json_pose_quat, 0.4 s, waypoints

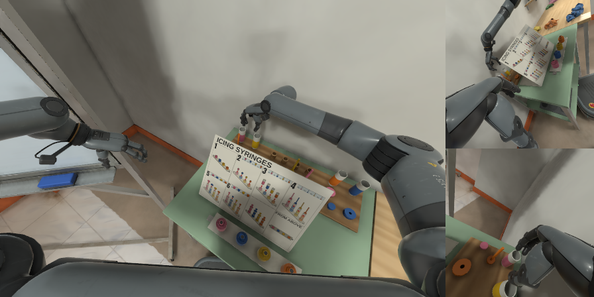R 693 -95 178, -2 0 -100, 67 74 -1, 44, tips 17 15 124, 26 76 125, 6 76 125, -13 41 67. L 419 349 254, 0 0 -100, -34 94 0, 96, tips 17 12 122, 29 -106 123, 6 -107 125, -13 -40 66. Base. Camera 125 4 723, 61 3 -79, 5 -100 0
{"right": {"position": [0.693, -0.095, 0.178], "rotation": [0.007, -0.358, -0.934, 0.004], "gripper": 0.044, "thumb": [0.017, 0.015, 0.124], "index": [0.026, 0.076, 0.125], "middle": [0.006, 0.076, 0.125], "ring": [-0.013, 0.041, 0.067]}, "left": {"position": [0.419, 0.349, 0.254], "rotation": [0.001, -0.171, 0.985, -0.002], "gripper": 0.096, "thumb": [0.017, 0.012, 0.122], "index": [0.029, -0.106, 0.123], "middle": [0.006, -0.107, 0.125], "ring": [-0.013, -0.040, 0.066]}, "base": [0.000, 0.000, 0.000]}

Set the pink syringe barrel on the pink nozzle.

{"right": {"position": [0.744, -0.065, 0.129], "rotation": [-0.001, -0.498, -0.867, 0.000], "gripper": 0.045, "thumb": [0.017, 0.016, 0.124], "index": [0.026, 0.078, 0.124], "middle": [0.006, 0.078, 0.124], "ring": [-0.013, 0.040, 0.067]}, "left": {"rotation": [0.000, -0.174, 0.985, -0.002], "thumb": [0.017, 0.013, 0.122], "index": [0.029, -0.106, 0.124]}}
